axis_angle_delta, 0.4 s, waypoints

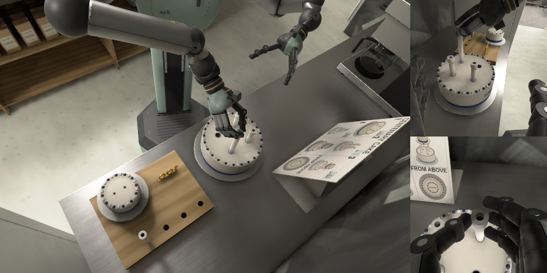R 582 122 242, 68 43 -60, 56 -82 5, 17, tips 0 -17 144, 23 13 145, 0 18 147, -23 13 145. L 369 285 283, 61 -74 -29, -77 -64 0, 126, tips 0 76 145, 23 -74 147, 0 -74 147, -23 -74 147. Camera 940 -121 932, -45 17 -88, 18 98 10

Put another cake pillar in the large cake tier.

right position: 0.0 0.0 -5.3; rotation: 0.39 -0.80 0.44 0.1; gripper: 0.3; thumb: 0.0 0.1 0.0; index: 0.0 -0.1 0.0; middle: 0.0 -0.2 0.0; ring: 0.0 -0.1 0.0
left position: 0.0 0.0 0.0; rotation: 0.63 -0.77 -0.08 0.1
